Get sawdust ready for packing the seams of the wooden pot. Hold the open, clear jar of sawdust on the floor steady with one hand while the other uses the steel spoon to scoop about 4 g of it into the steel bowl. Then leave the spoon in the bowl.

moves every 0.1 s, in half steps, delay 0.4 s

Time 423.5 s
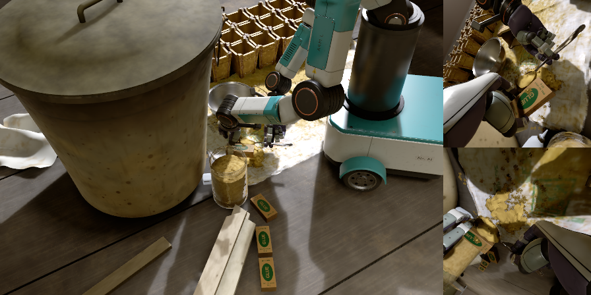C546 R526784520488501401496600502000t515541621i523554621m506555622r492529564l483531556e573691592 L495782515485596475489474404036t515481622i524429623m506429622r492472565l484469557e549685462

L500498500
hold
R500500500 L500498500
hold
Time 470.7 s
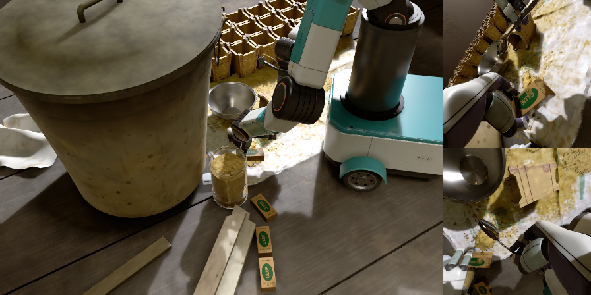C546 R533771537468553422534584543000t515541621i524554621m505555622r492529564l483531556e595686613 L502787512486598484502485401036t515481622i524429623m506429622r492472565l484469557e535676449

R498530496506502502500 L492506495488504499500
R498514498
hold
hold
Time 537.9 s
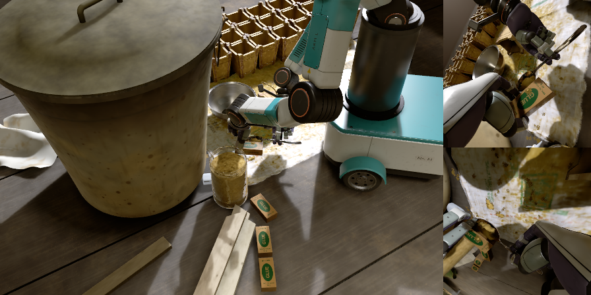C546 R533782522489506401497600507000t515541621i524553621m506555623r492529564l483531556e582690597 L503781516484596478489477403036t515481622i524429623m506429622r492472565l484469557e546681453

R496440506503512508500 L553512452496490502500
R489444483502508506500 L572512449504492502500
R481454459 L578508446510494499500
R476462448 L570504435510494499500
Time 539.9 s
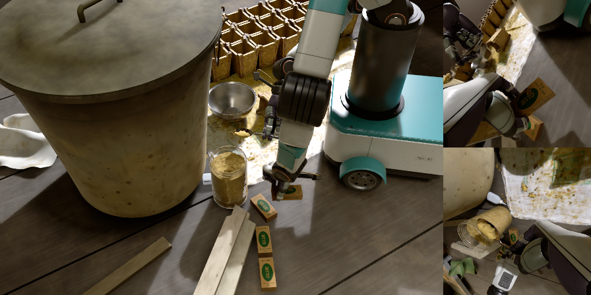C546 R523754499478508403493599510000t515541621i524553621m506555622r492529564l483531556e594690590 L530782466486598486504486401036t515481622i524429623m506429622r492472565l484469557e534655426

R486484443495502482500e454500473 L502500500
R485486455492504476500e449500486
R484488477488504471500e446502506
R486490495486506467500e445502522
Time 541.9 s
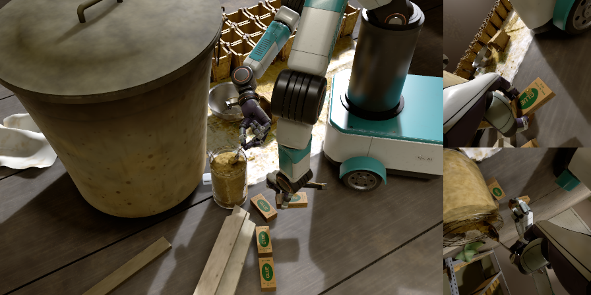C546 R506741478461498408578552465000t515541621i524553621m506555622r492529564l483531556e552686583 L532782460487598488505488401036t515481622i524429623m506429622r492472565l484469557e531653426

R492492501491504481500e487494493
R496496500495502488500e492496497
R498496500
R498500502
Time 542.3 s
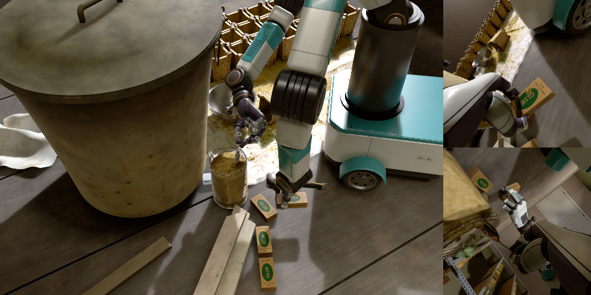C546 R503739479456498410585530458000t515541621i524553621m506555622r492529564l483531556e547684582 L532782460487598488505488401036t515481622i524429623m506429622r492472565l484469557e531653426

hold
hold
hold
R502498500
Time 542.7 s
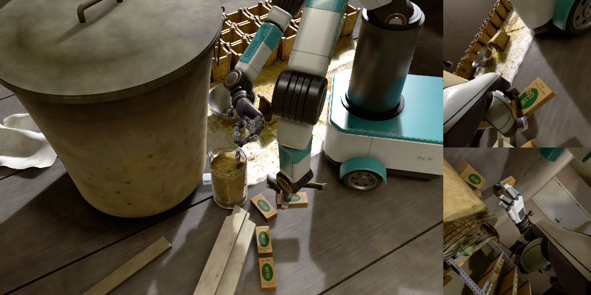C546 R501738479454498411587520455000t515541621i524553621m506555622r492529564l483531556e545683581 L532782460487598488505488401036t515481622i524429623m506429622r492472565l484469557e531653426

R506494500502498506500t502511496i499495499
R510490501503494512500
R514486501505488518500e486494527
R516482503508484524500
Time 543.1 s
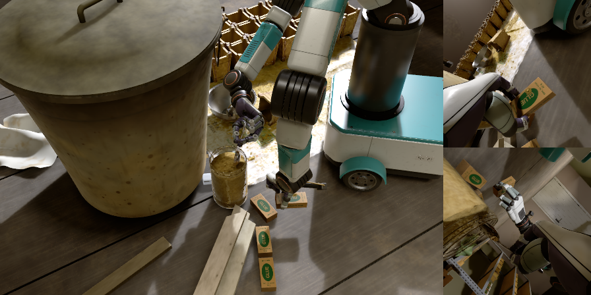C546 R501738479454498411587520455000t515541621i524553621m506555622r492529564l483531556e545683581 L532782460487598488505488401036t515481622i524429623m506429622r492472565l484469557e531653426

R518478505508482528500
R519478507508482530500
R521484513510482529500
R522490520512484527500
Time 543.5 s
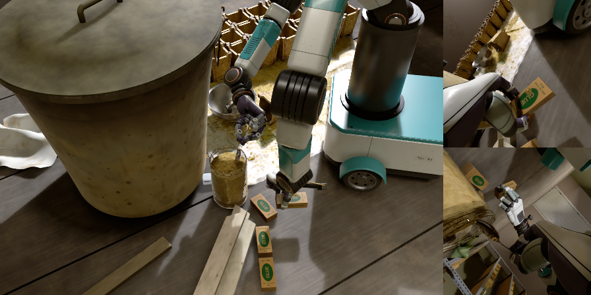C546 R504736479460497408587530461000t515541621i524553621m506555622r492529564l483531556e544683585 L532782460487598488505488401036t515481622i524429623m506429622r492472565l484469557e531653426

R525498534516484525500
R527506546518482525500
R528510552518482525500
R528512552520484525500e472468552
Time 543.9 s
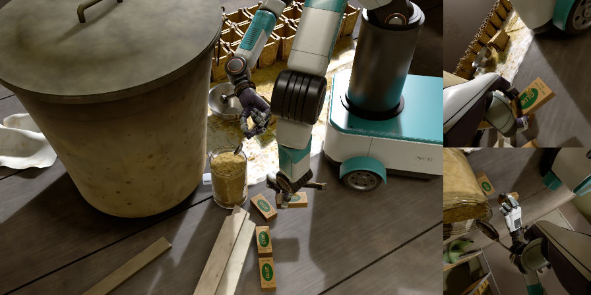C546 R508732481472496404583549473000t515541621i524553621m506555622r492529564l483531556e540681593 L532782460487598488505488401036t515481622i524429623m506429622r492472565l484469557e531653426

R528512558520486525500e470464554
R529512566518486525500e476464558
R530512578516490523500
R526512586514494523500
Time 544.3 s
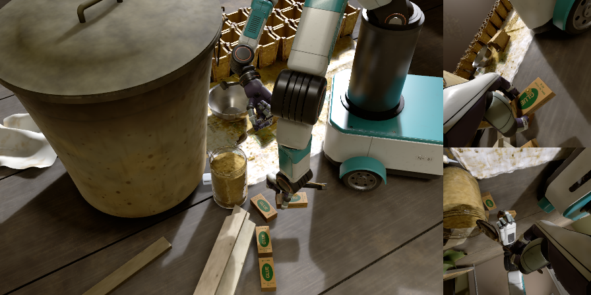C546 R515734492486506401573569493000t515541621i524553621m506555622r492529564l483531556e535677604 L532782460487598488505488401036t515481622i524429623m506429622r492472565l484469557e531653426

R523512593512498521500
R523512593509500519500e523472573
R521512593507502520500e535476572
R521512591507502520500e565490572
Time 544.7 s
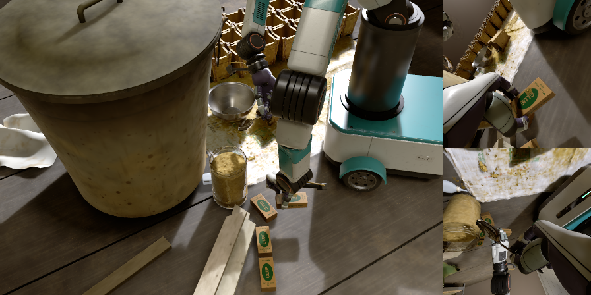C546 R521737505491516402560579508000t515541621i524553621m506555622r492529564l483531556e530669618 L532782460487598488505488401036t515481622i524429623m506429622r492472565l484469557e531653426

R523512593507502520500e593500570
R520512587507502518500e589494560
R512508553505500510500e551492534 Le512502497
R503502518502500504500e515498511 Le526502492
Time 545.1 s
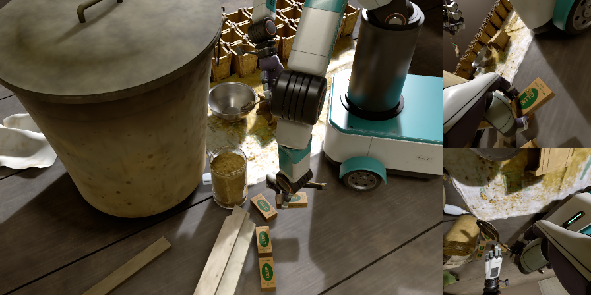C546 R526740528488522403545588515000t515541621i524553621m506555622r492529564l483531556e536663634 L532782460487598488505488401036t515481622i524429623m506429622r492472565l484469557e531653426

L500500500e529502490
Le528502492
R500498500 Le526502494
Le524502494
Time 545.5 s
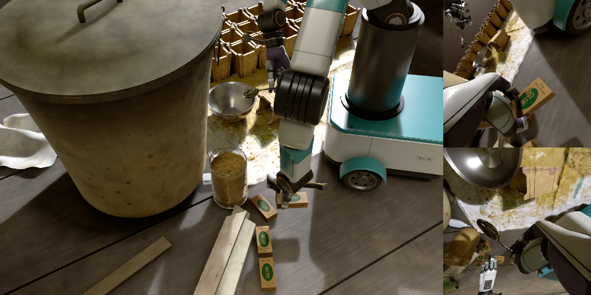C546 R529742542485525404536591518000t515541621i524554621m506555622r492529564l483531556e552662646 L532782460487598488505488401036t515481622i524429623m506429622r492472565l484469557e532653425

Le524502494
L500498500e524502494
Le522502496
Le520504499
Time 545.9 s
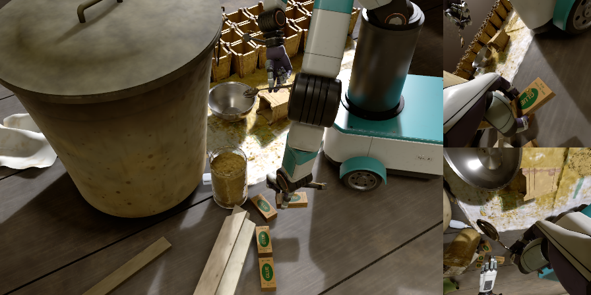C546 R529742543485525404536591519000t515541621i524554621m506555622r492529564l483531556e552662646 L532782460488598488505488401036t515481622i524429623m506429622r492472565l484469557e538653424

R500500498 L500500500e520504499
Le520504499
R498498500
R504502522502500506500 L497500510e512506501
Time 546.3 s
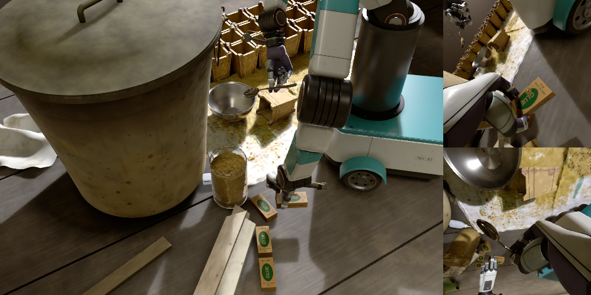C546 R529742543485525405536591518000t515541621i524554621m506555622r492529564l483531556e552662646 L532782460487598488505488401036t515481622i524429623m506429622r492472565l484469557e543654423

R512508559505502514500 L490502531498500500500
R520510587507502518500e566474547 L484504555494500500500
R521512595507502520500 L475506576490502501500
R520512589507502518500 L472506590490502501500
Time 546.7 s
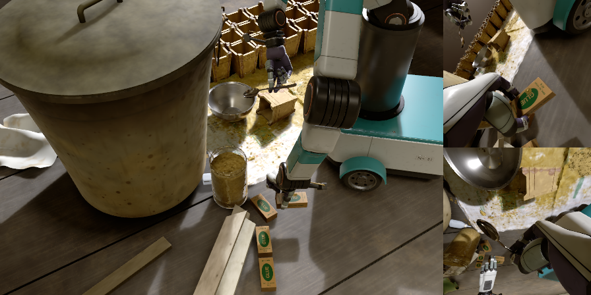C546 R529742543485525404536591519000t515541621i524554621m506555622r492529564l483531556e552662646 L532782460488598488505488401036t515481622i524429623m506429622r492472565l484469557e547654422

R518510579507502516500 L469506596490502501500
R515508563505502514500 L469506596488500499500
R511506543503502510500 L467506597488498499500
R508504524502500504500 L463508595490494499500
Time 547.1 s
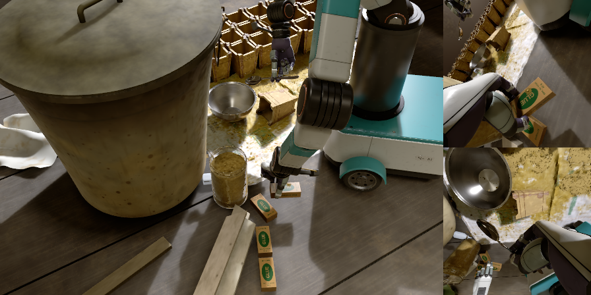C546 R532745559481528406525594523000t515541621i524554621m506555622r492529564l483531556e563657655 L529783471487598484505484401036t515481622i524429623m506429622r492472565l484469557e544658425

L455508593490488499500
L448506584490480499500
L441504574492472499500
L440506562494466498500
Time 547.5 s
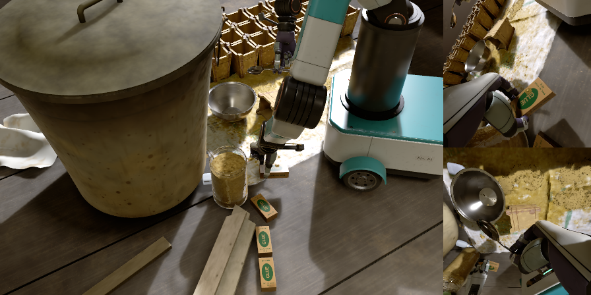C546 R536747574477530407516595526000t515541621i524554621m506555622r492529564l483531556e571651660 L521785495488596474505475403036t515481622i524429623m506429622r492472565l484469557e533665435

L445506550496464500500
L454506535500464504500
L465506519507466510500
L474506508511468511500
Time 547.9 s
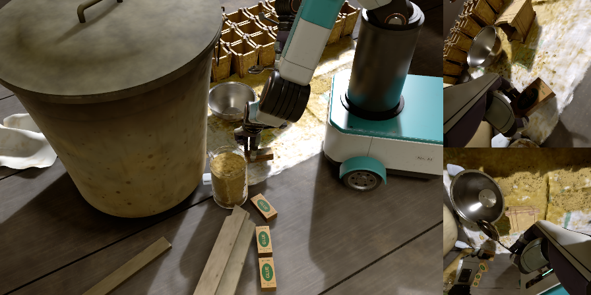C546 R536747574477530407516595527000t515541621i524554621m506555622r492529564l483531556e571650660 L510786510493594467518469407036t515481622i524429623m506429622r492472565l484469557e527673450

L478506502513468513500
L480508499513468513500
L484508499513470513500
L482508499513470515500
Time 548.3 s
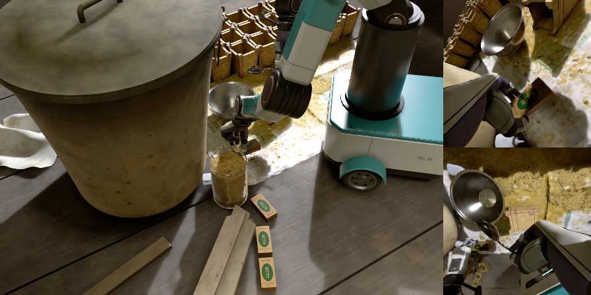C546 R536747574477530407516595527000t515541621i524554621m506555622r492529564l483531556e571650660 L500788519500595467546471416036t515481622i524429623m506429622r492472565l484469557e529678458

L482508499513468515500
L482508497513468513500
L482506499513470513500
L484506499511470513500e547516539
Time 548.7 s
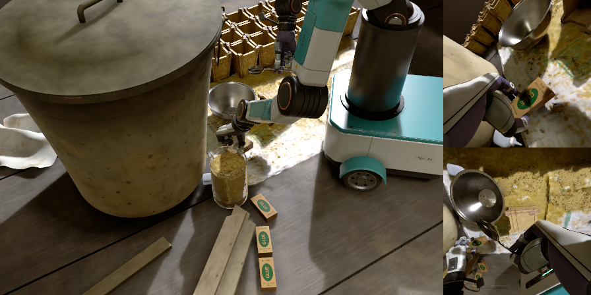C546 R536747574477530407516595527000t515541621i524554621m506555622r492529564l483531556e571650660 L495790519498597477567484428036t515481622i524429623m506429622r492472565l484469557e539683460

L486506499511472511500
L488506499509478509500
L494504500505486508500
L496500500502492506500
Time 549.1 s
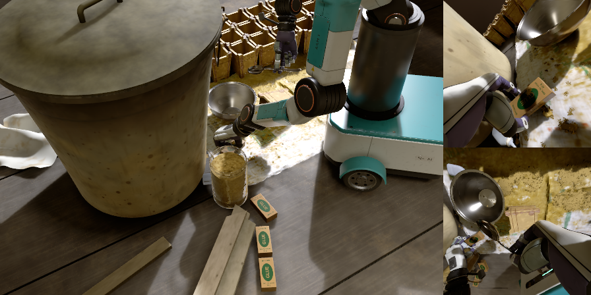C546 R536747574477530407516595527000t515541621i524554621m506555622r492529564l483531556e571650660 L491792520493599486584498445036t515481622i524429623m506429622r492472565l484469557e551687466

hold
L500498500
hold
hold
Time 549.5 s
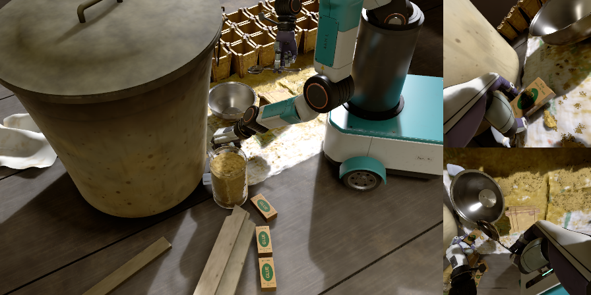C546 R536747574477530407516595527000t515541621i524554621m506555622r492529564l483531556e571650660 L489793520490599490590505458036t515481622i524429623m506429622r492472565l484469557e558689474

hold
hold
R498498502t503511495m500495498 L496500502
hold
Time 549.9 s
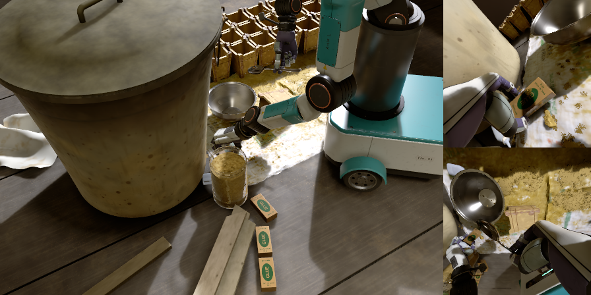C546 R536747574477530407516595527000t515541621i524554621m506555622r492529564l483531556e571650660 L489793519489599490591506459036t515481622i524429623m506429622r492472565l484469557e559689475

L500498502
L502498500
hold
L500500498
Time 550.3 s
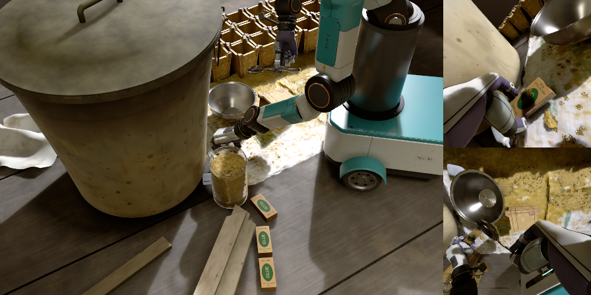C546 R535747574477530407516595527000t516541621i524554621m507555622r492529564l483531556e571650660 L488793520488599490591506459036t515481622i524429623m506429622r492472565l484469557e559689475

L500508498
L500514498
L502514500
R500500500 L502510500
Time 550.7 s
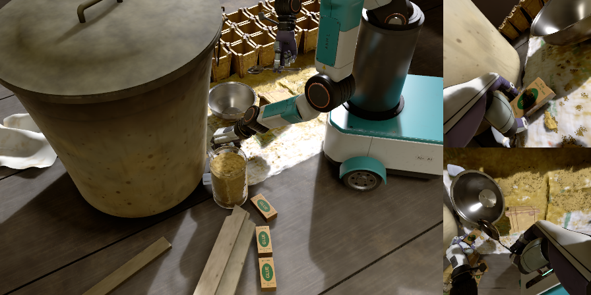C546 R536747574477530407516595527000t516541621i524554621m507555622r492529564l483531556e571650660 L488793520488599490591506459036t515481622i524429623m506429622r492472565l484469557e559689475

L502506498
L502502498500498500500
L510500495500494498500
L520498493500488498500
